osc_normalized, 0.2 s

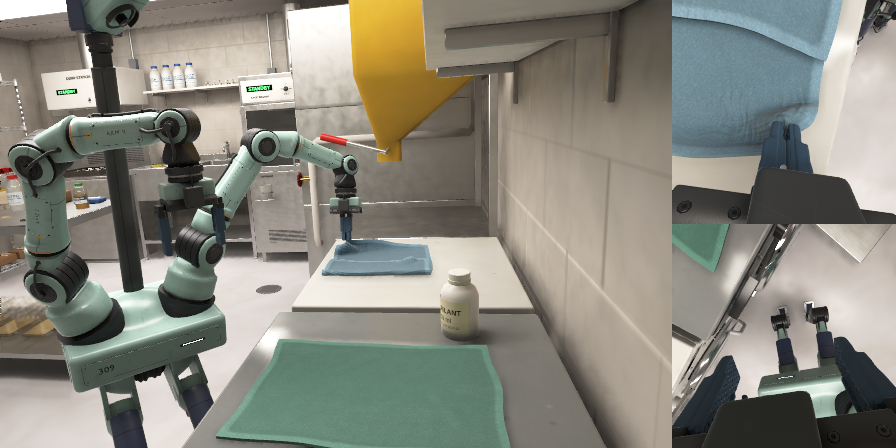R 293 49 1065, 0 0 -100, 0 -100 0, 94. L -11 619 909, 18 -18 -97, -72 -69 0, 4. Camera 1209 -227 1294, -81 54 -22, 56 82 -7

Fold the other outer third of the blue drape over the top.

[0.000, 0.000, 0.000, 0.000, 0.000, 0.000, -1.00, 0.080, -0.097, 0.063, 0.159, 0.151, -0.001, 1.00]
